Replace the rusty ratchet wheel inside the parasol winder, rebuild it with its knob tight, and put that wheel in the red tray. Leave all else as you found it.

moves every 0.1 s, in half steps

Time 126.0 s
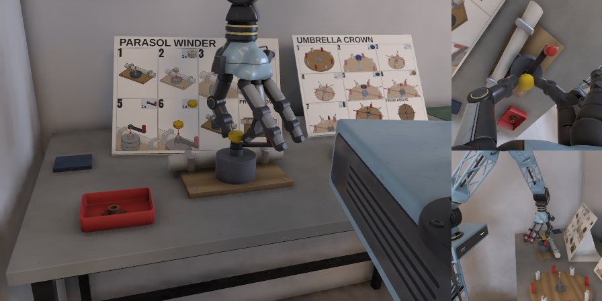C521 R510562436500600500574500432028t500472676i530620661m500524678r470621661e594417413

R500500498500518500500t500511497i500492506r500492506
R500500498500556500500i500492506r500492506
R498498498500586500500i500492505r500492506
R500498500500596500500i500492505r500492505
R500498500500596500500i500492505r500492505
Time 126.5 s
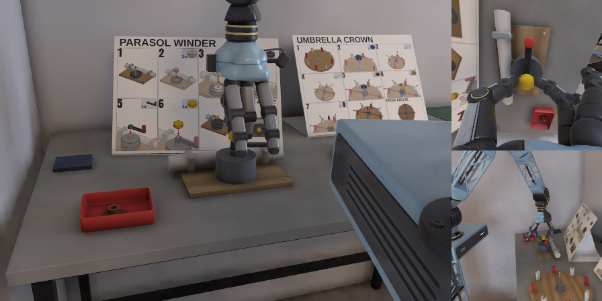C521 R510562436500600500520500402027t500473676i530608669m500524677r470609669e588412408

R498498500500598500500i500492505r500492505
R498498500500600500500i500492504r500492505
R500498500500600500500i500491504r500493504
R500500502500600500500
R500498502500600500500
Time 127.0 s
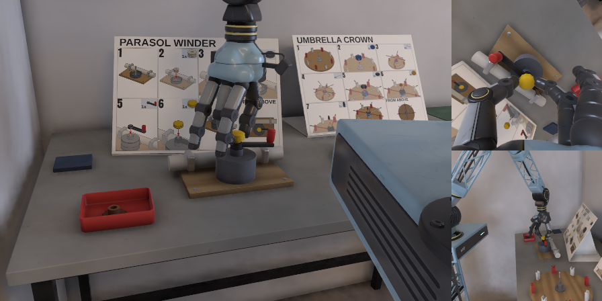C521 R510562436500600500434500425027t500474676i530596675m500524678r470599675e576405399

R500498502500602500500
R500498502500604500500
R500500502500606500500
R500498502500606500500
R500498502500606500500
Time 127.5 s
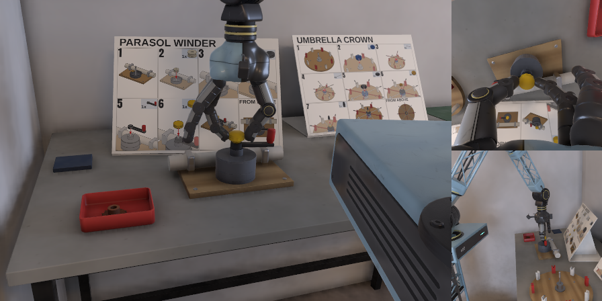C521 R510562436500600500401500511027t500474676i530596675m500524678r470599675e566402391

R502500502500604500500
R502498502500604500500
R502498502500606500500
R502500502500606500500
R503500503500606498500
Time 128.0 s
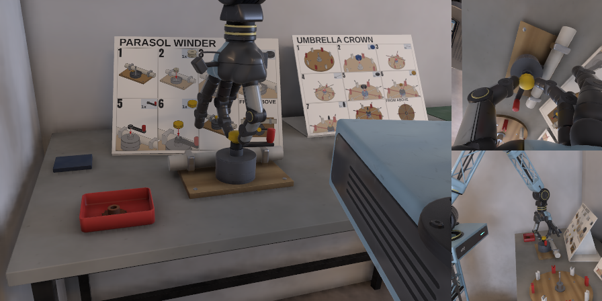C521 R510562436500600500453500588027t500474676i530596675m500524678r470599675e556400384

R503498503500606498500
R503500503500604500500
R504500501500604500500
R504500501500606500500
R504500501500606500500
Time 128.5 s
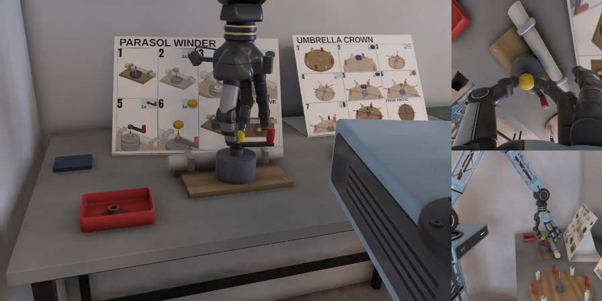C521 R510562437500600500538500592027t500473676i530596675m500524678r470599675e546400377

R504500499500606500500
R504500499498604500500
R502500498498604500500
R502500498500606498500
R502500498500606498500
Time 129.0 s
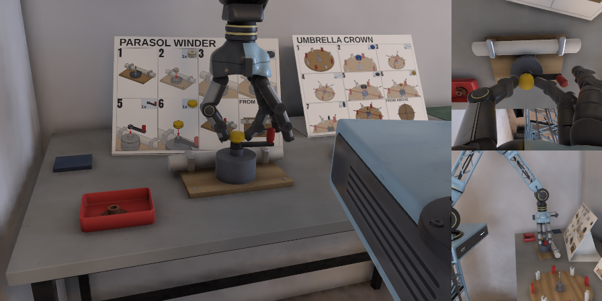C521 R510562437500600500599500510027t500473676i530595675m500524677r470599675e536401370

R502500498500604500500e467508474
R502500498500604500500
R502500498500606500500
R500500500498604498500
R500500500498602500500
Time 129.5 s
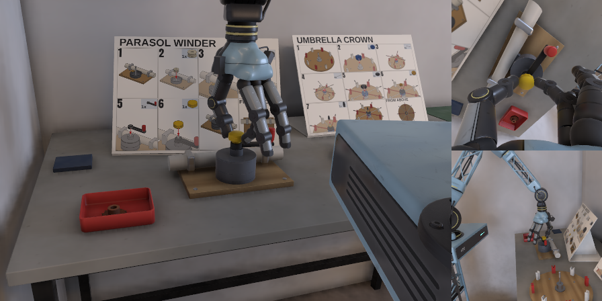C521 R510562437500600500565500424027t500473676i530595675m500524677r470599675e525404363

R500500500500588500500t500507498i500499501m500491498r500499500
R500498500500552500500t500501500i500500501m500498500r500499500
R500498500500504498500t500499500i500500499m500500499r500501500
R500498500500452498500t500499500i500500499m500500499r500501500
R500498500500414500500t500499500
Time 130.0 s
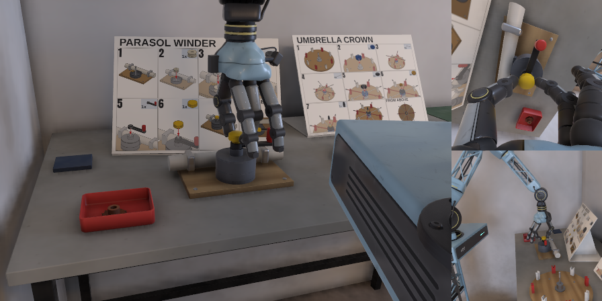C521 R510562436500600500558500419031t500471676i530595675m500526678r470599675e522405361

R502500500500398500500t500499500i500501500m500501500
R502500500500394500500t500496500i500502499m500503500r500501499
R500500498500394500500t500494499i500511495m500506500r500511493
R500498500500396502500i500515492m500505500r500518488
R500498500500396502500t500497500i500520488r500516490
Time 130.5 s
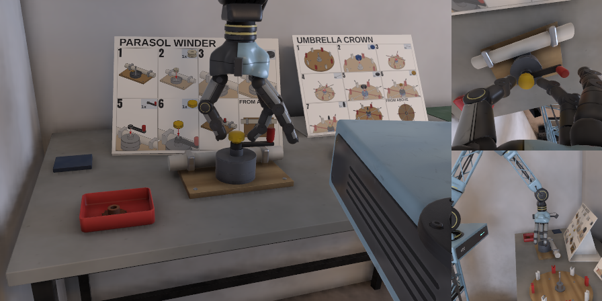C521 R510562437500600500600500502041t500466676i530608669m500531678r470611667e533402368

R500498500500394500500t500499500r500514490
R500500500500394500500i500511492r500509493
R500500500500396502500t500501500i500508494r500506495
R502500498500396502500i500506495r500504497
R502498498500396500500r500502498
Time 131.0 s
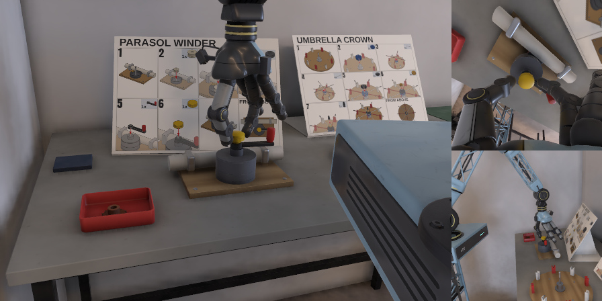C521 R510562437500600500562500578042t500466676i530623658m500531678r470624658e543400375

R500500500500396500500
R500500500500394500500r500502498
R500500500500394500500
R500500500500396500500
R500500500500396500500
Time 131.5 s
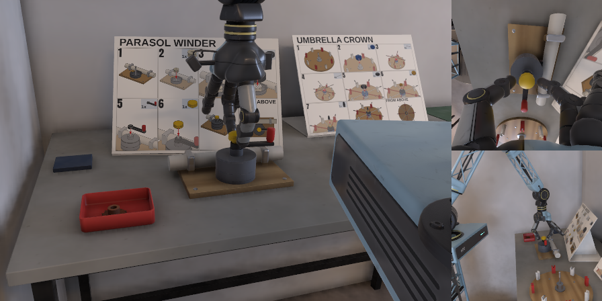C521 R510562436500600500461500592042t500466676i530624657m500532678r470622659e553400382

R502500500498396500500
R502500498498396500500
R502500500500396500500
R500500500500396500500
R500498500500396500500r500503497
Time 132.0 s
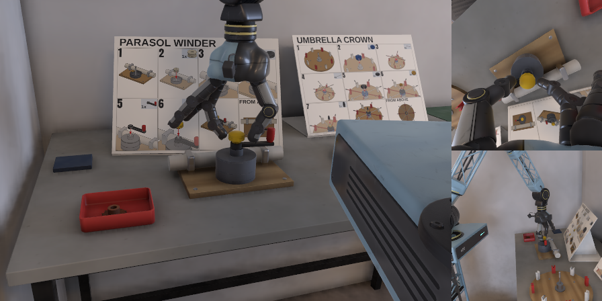C521 R510562436501600500402501520042t500466676i530624657m500532678r470622659e563401389

R500500500500394500500
R502500500500394500500
R500500500500396500500
R500500500500398500500
R500502500500398500500r500504496
